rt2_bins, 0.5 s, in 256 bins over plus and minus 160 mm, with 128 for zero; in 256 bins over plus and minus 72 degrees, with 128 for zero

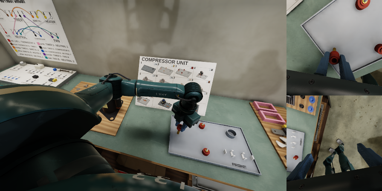R 368 -330 281, -1 0 -100, -57 -82 0, 110. L 458 134 70, 0 0 -100, -31 -95 0, 25. Base. Head 41 41. Camera 93 55 554, 57 49 -66, 65 -76 0

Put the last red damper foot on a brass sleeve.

0 128 128 128 128 128 128 0 129 127 117 128 128 128 201 128 128 128 128 128
